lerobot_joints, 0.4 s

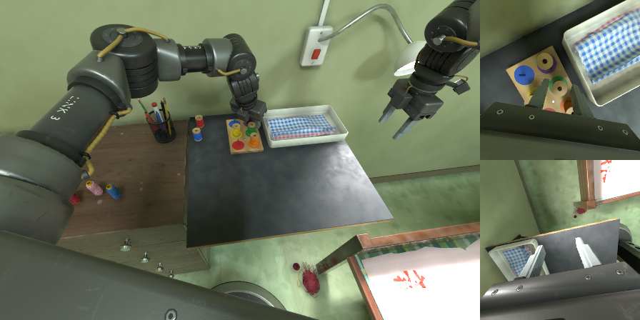R joints 112 20 -130 62 -71 33 -161, 653 -307 161, 0 0 -100, -93 -36 0, 60. L joints 94 12 -105 69 -63 -4 129, 690 106 63, 32 -11 -94, -32 -95 0, 42. Torso joints 674. Base. Camera 125 17 563, 60 14 -78, 23 -97 0
{"right_j1.pos": 112.5, "right_j2.pos": 19.9, "right_j3.pos": -129.7, "right_j4.pos": 62.2, "right_j5.pos": -71.4, "right_j6.pos": 32.9, "right_j7.pos": -160.9, "right_grip.pos": 55, "left_j1.pos": 94.0, "left_j2.pos": 11.9, "left_j3.pos": -105.2, "left_j4.pos": 68.6, "left_j5.pos": -62.5, "left_j6.pos": -3.8, "left_j7.pos": 128.9, "left_grip.pos": 38, "t1.pos": 673.6, "forward.pos": 0.0, "left.pos": 0.0, "turn_left.pos": 0.0}

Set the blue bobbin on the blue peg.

{"right_j1.pos": 112.5, "right_j2.pos": 19.9, "right_j3.pos": -129.7, "right_j4.pos": 62.2, "right_j5.pos": -71.4, "right_j6.pos": 32.9, "right_j7.pos": -161.0, "right_grip.pos": 55, "left_j1.pos": 98.0, "left_j2.pos": 20.6, "left_j3.pos": -105.7, "left_j4.pos": 76.9, "left_j5.pos": -65.7, "left_j6.pos": 0.2, "left_j7.pos": 125.5, "left_grip.pos": 38, "t1.pos": 673.6, "forward.pos": 0.1, "left.pos": 0.0, "turn_left.pos": 0.0}
